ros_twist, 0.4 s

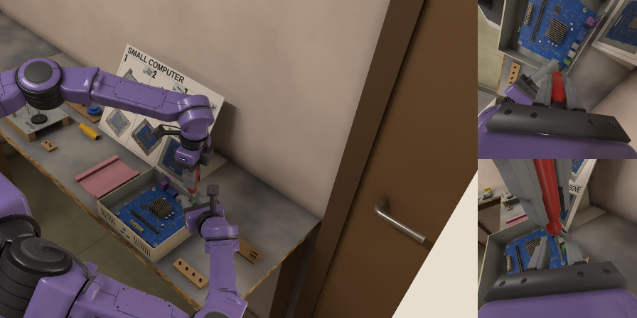R 543 -111 89, 40 86 -31, 91 -42 0, 32. L 545 -114 162, 0 1 -100, 96 29 0, 24. Base. Camera -56 -701 974, 60 45 -66, 65 -75 8

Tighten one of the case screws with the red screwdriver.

right_twist: {linear: {x: 0.000, y: 0.000, z: 0.000}, angular: {x: 0.00, y: 0.00, z: 0.00}}
right_gripper: {position: 0.032}
left_twist: {linear: {x: 0.003, y: 0.009, z: -0.003}, angular: {x: 0.00, y: 0.00, z: 0.00}}
left_gripper: {position: 0.013}
cmd_vel: {linear: {x: 0.000, y: 0.000}, angular: {z: 0.000}}
